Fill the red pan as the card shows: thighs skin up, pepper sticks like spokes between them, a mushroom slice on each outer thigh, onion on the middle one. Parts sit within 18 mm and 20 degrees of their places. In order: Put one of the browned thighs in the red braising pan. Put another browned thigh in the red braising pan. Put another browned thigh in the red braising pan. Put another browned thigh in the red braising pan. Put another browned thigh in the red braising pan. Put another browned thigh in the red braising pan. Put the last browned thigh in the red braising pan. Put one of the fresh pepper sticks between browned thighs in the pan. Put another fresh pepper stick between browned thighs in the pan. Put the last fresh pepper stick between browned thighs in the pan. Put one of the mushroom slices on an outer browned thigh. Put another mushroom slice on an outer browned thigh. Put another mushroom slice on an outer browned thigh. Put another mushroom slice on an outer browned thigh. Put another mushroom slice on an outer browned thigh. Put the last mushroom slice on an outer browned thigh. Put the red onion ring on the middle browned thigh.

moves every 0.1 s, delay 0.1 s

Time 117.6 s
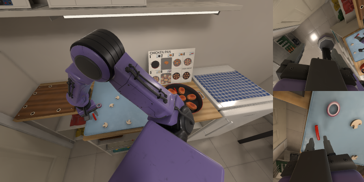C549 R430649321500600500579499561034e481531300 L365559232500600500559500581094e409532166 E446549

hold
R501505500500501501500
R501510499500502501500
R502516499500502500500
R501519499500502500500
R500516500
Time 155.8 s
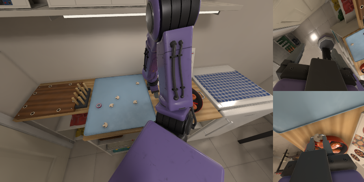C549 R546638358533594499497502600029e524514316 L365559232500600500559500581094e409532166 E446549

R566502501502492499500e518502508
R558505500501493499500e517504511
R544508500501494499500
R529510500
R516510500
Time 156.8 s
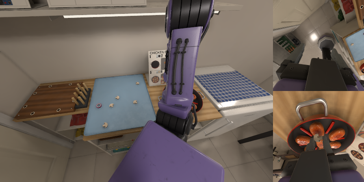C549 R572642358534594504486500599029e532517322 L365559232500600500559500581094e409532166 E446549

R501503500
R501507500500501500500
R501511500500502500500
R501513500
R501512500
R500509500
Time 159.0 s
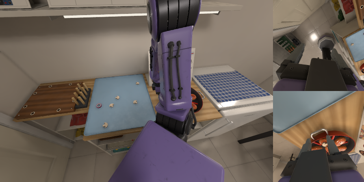C549 R541638355527596496519499598053e518514313 L365559232500600500559500581094e409532166 E446549

R425501486501521506500
R425501483502522507500
R426501479502522507500
R427501476502522507500
R429501472502522506500
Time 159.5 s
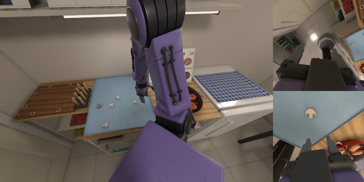C549 R511639348517598492547499588053e508515306 L365559232500600500559500581094e409532166 E446549

R431501468502522506500
R433501464503522506500
R435501461503522505500
R437501458503521505500
R438501455503521505500e491501474
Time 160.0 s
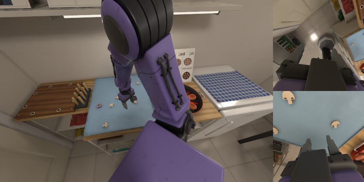C549 R484639334509599493571499570053e500515295 L365559232500600500559500581094e409532166 E446549

R440501454504521505500e496500480
R440501454504521505500e497500486
R441503455504521504500e493503488
R443506456504520504500e488507491
R452515463503516503500e482511498
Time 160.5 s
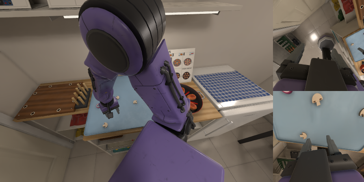C549 R460640316503600498588499547053e496517287 L365559232500600500559500581094e409532166 E446549

R464523472502512503500e478514506
R478525483501507502500e480514511
R489522491e485511512
hold
hold
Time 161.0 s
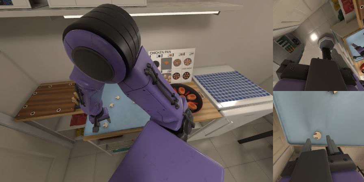C549 R451648309501600500593499537053e490521289 L365559232500600500559500581094e409532166 E446549

R499502499
hold
hold
hold
R500505501500501500500
R499510501e494506508
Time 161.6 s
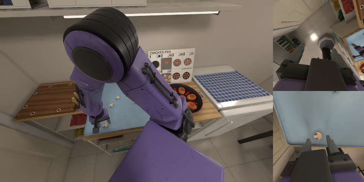C549 R450649309500600500593500537053e489522290 L365559232500600500559500581094e409532166 E446549

R498515501e491509513
R498518501e489511513
R499516501e490510509
R499512501e492508505
R500507500e495505502
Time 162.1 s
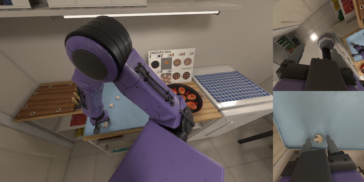C549 R450654309500600500593500537053e486525293 L365559232500600500559500581094e409532166 E446549

R500504500
hold
R500501500
hold
R500500500500500500474
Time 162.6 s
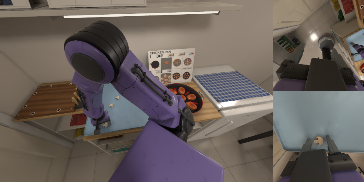C549 R450656309500600500593500536053e484526294 L365559232500600500559500581094e409532166 E446549

hold
hold
hold
R500497500
R500490500500500500496
R502477501
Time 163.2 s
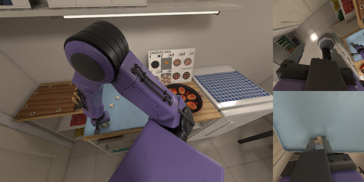C549 R450656309500600500593500536030e484526294 L365559232500600500559500581094e409532166 E446549

R505462505
R515455514500499500500
R529460528500498500500
R541472540499497500500
R549486548
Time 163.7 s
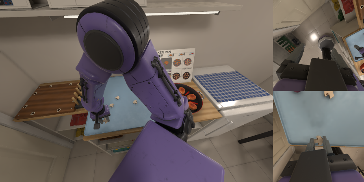C549 R455642315499600501593500538029e499516295 L365559232500600500559500581094e409532167 E446549

R552495552500497499500
R554499553500497499500
R554500553501497499500
R555500553501497499500
R555501554501497499500
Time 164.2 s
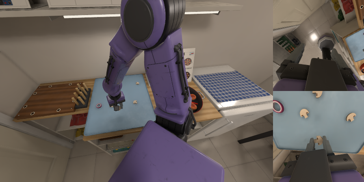C549 R476639335499600499591501541029e513513308 L365559232500600500559500581094e409532166 E446549

R555501554501496499500
R556501553
R557501552501496499500
R560501548
R564500543501496499500
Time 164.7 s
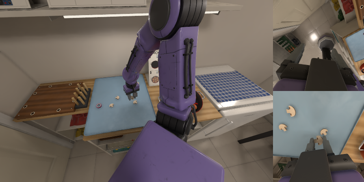C549 R498639356499600500589501546029e527515318 L365559232500600500559500581094e409532166 E446549

R569501534500496499500e532505510
R572501525500496499500e525502504
R575501514500496499500e519500498
R575500505501496499500e511497494
R575499495501496499500e505496492
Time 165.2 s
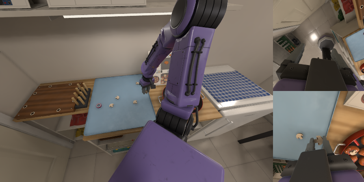C549 R525639368499600499586501551029e538516320 L365559232500600500559500581094e409532166 E446549

R575499487e500495491
R575499481500497499500e500496493
R574500477500497499500e501498496
R573499476500497499500e504500499
R573499475500497499500e507502502
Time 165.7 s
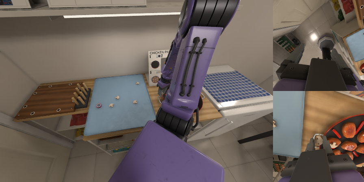C549 R555639362499600500584501555029e540515318 L365559232500600500559500581094e409532166 E446549

R573499475500497499500e510504506
R573500475501496499500e513506509
R573500475e515509512
R573500475500497498500e517512514
R569501476500497498500e519515517
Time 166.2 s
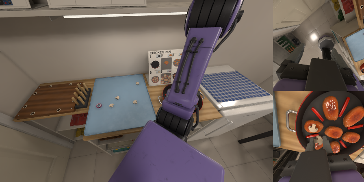C549 R584640351498600500581501558029e547517321 L365559232500600500559500581094e409532166 E446549

R561505479500497498500e520517518
R548509484e518517518
R531512489500498499500e514515515
R517510494
hold
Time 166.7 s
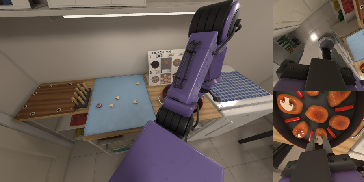C549 R604643344499600500579501561029e553524327 L365559232500600500559500581094e409532166 E446549

R503502499500500499500
hold
R501500500
hold
hold
R500503500
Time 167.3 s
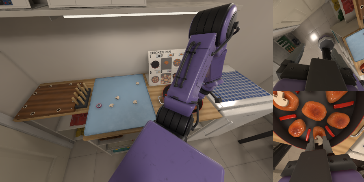C549 R605644344500600500579500561029e554524327 L365559232500600500559500581094e409532166 E446549

R500507500e501505506
R500511500e502508509
R501513499e502509510
R500512500500501500500e501508509
R500509500e500507508
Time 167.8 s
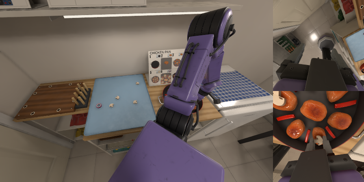C549 R605648344500600500579500561029e555527330 L365559232500600500559500581094e409532166 E446549

Re498506507
R500503499500500500514
hold
hold
hold
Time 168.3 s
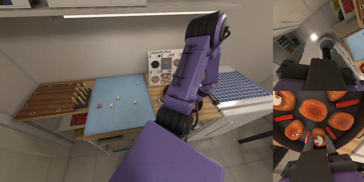C549 R605649344500600500579500561043e554528332 L365559232500600500559500581094e409532166 E446549

R500499500e497501503
R500493500e491500504
R497486501e482498505
R486477503500501500500e465494505
R471472506500503500510e450492504
R453476510500504500500e442490499
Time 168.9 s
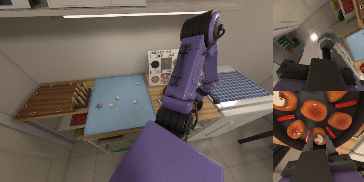C549 R604646344500600500580500561043e549528333 L365559232500600500559500581094e409532166 E446549

R440485513500505500500e441490494
R432494515500506500500e444491488
R429498515500506501500e446492485
R428500515500506501500
R427500515500507501500
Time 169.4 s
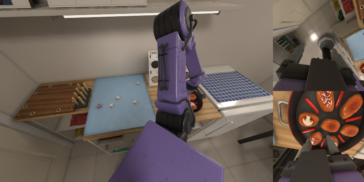C549 R579639350501600500584499554053e522523330 L365559232500600500559500581094e409532166 E446549

R427500515500507501500
R427500515500507501500e452501474
R427500514500506501500e453503473
R427500513500506501500
R426500512500506501500
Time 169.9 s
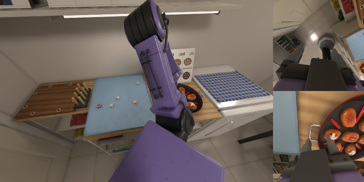C549 R549639356501600500589499546053e501524319 L365559232500600500559500581094e409532166 E446549

R426500512500507501500
R426500511500507501500e466509469
R426499509500507501500e470510470
R425500508500506501500e481504474
R425500507500506501500e493498481
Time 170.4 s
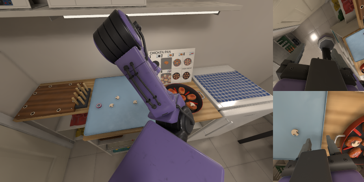C549 R520639361501600500593499537053e488527307 L365559232500600500559500581094e409532166 E446549

R425499507500506501500e502494488
R425499508500507501500e505494494
R425498508500507501500e503497498
R425499507500507501500e499502502
R425500507501506501500e494507504
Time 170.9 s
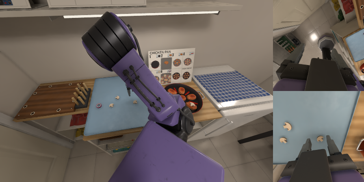C549 R490639364501600499596499529053e487526304 L365559232500600500559500581094e409532166 E446549

R428505506501506501500e492511509
R440514505500505501500e488516512
R455522504500504501500e486520514
R473524503
R487521502
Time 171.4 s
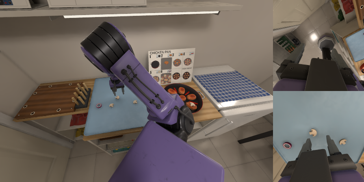C549 R465644366501600499598499522053e482533308 L365559232500600500559500581094e409532166 E446549

R495513501
hold
hold
hold
hold
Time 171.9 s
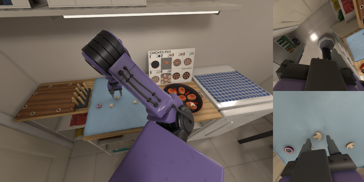C549 R463649366500600500598500521053e481535309 L365559232500600500559500581094e409532166 E446549

R499504501
R499509501
R499516501500501500500
R499519501
R499517501
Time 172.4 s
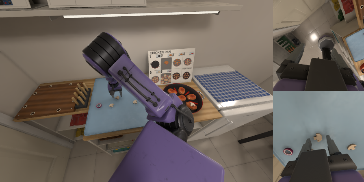C549 R463653366500600500598500521053e480537311 L365559232500600500559500581094e409532166 E446549

R499513500
R500507500
R500504500
hold
hold
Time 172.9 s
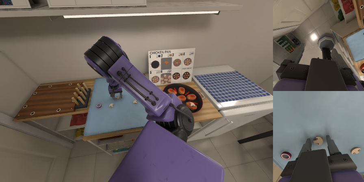C549 R462656366500600500598500520053e480539313 L365559232500600500559500581094e409532166 E446549

hold
R500500500500500500474
hold
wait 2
R500497500
R500491500500500500496
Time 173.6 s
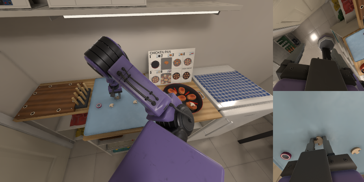C549 R462656366500600500598500520030e480539313 L365559232500600500559500581094e409532166 E446549

R502479500
R506464499
R517457498500502500500
R535459496500505500500e520470482
R552470495500507500500e523472487
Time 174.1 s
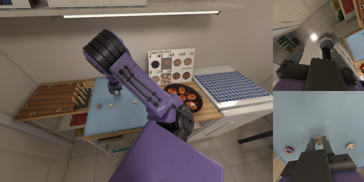C549 R465645366500600500598500519029e485530308 L365559232500600500559500581094e409532166 E446549

R563483495500509500500e524476494
R569493494499510500500e525480501
R571498494499510499500
R572500493499510499500
R572500493500510499500
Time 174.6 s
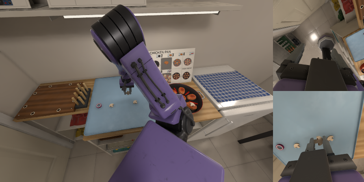C549 R491639364499600500600501507029e495522307 L365559232500600500559500581094e409532166 E446549

R572500493500510499500
R572501493500510499500
R572501493500510499500
R572501492500510499500
R572500491500510499500e531494513
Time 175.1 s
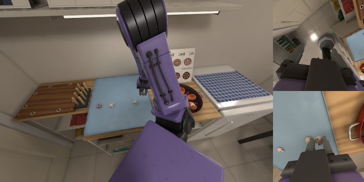C549 R520639361499600500600501493029e509517313 L365559232500600500559500581094e409532166 E446549

R573500489500510499500e531496513
R572500487500510499500e532497512
R572501484500510499500e532498512
R570501480500510499500e525501513
R569501477500510499500e518505515
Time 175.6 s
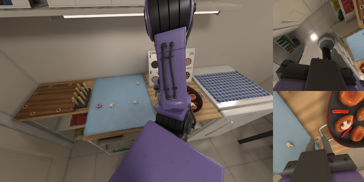C549 R549639356499600500598501479029e522515318 L365559232500600500559500581094e409532166 E446549

R568500474500510499500e514507517
R566500472500510499500e512511521
R561502472500509498500e514512522
R554506475500508498500e516514524
R541509481e516514522
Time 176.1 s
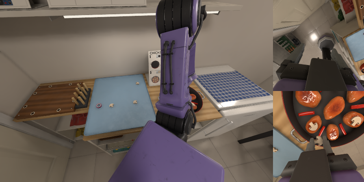C549 R574640345499600500594501466029e529519325 L365559232500600500559500581094e409532166 E446549

R527512488500503499500e514512517
R514510494500502499500e510508511
hold
R502502499
hold
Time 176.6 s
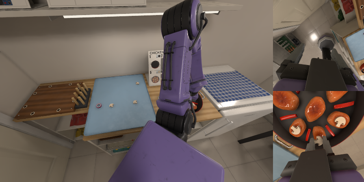C549 R583644341500600500593500462029e533522330 L365559232500600500559500581094e409532166 E446549

hold
hold
R500504500
R500507500
R500511500
R500513500500501500500e506507508
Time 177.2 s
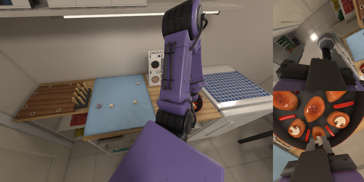C549 R583645341500600500592500462029e535523331 L365559232500600500559500581094e409532166 E446549

R500511500e502508509
R500509499e499508509
R500505500
R500503500500500500514
hold
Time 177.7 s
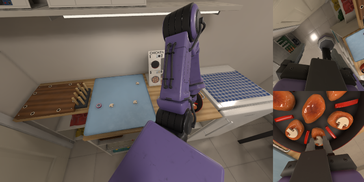C549 R583649341500600500592500461030e535525333 L365559232500600500559500581094e409532166 E446549

hold
hold
R500499500
R499494500
R497487501500500500511
R487477506500499500500
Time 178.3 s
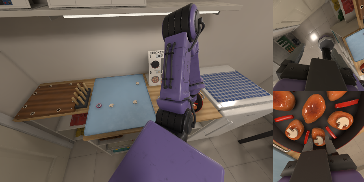C549 R583647341500600500592500461048e534525333 L365559232500600500559500581094e409532166 E446549

R474471513500498500500
R457476521500497500500
R445485527500496500500e449496481
R436494529500495500500e451500482
R433498528500495500500e453502481
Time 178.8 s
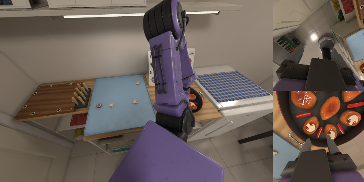C549 R569639348501600500593500464054e520522327 L365559232500600500559500581094e409532166 E446549

R430500524500495501500e457502477
R428500518500495501500e460503474
R427500512500494501500e462503470
R426500507500494501500e464503467
R425500501500495501500
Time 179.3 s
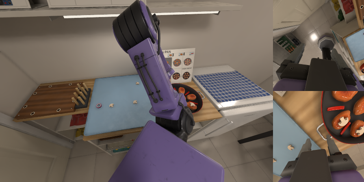C549 R538639357501600500596499472054e498523315 L365559232500600500559500581094e409532166 E446549

R425500497500495501500
R425500493500495501500e479501462
R426500491500495501500e491496467
R426500490500495501500e501491474
R426500489500495501500e507490481
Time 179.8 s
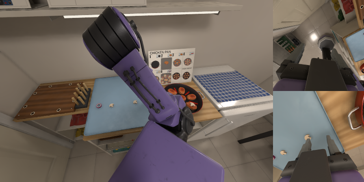C549 R508639355501600500598499479054e490523300 L365559232500600500559500581094e409532166 E446549

R425499490500494502500e508491487
R425499490500494502500e507494493
R424499490500494502500e504497499
R424499489500495501500e502499504
R425501489500495501500e498503509
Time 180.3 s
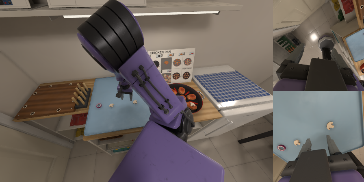C549 R478639351501600500599499486054e491522297 L365559232500600500559500581094e409532166 E446549

R428505490500495501500e493508511
R440514492e490513517
R454522494500497502500e487516519
R472524496e488515517
R486521498
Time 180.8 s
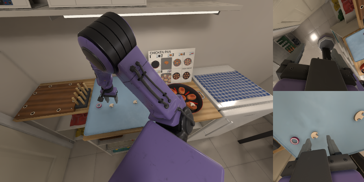C549 R456645347501600500600499492054e486527302 L365559232500600500559500581094e409532166 E446549

R495513499
hold
hold
hold
hold
R499505501
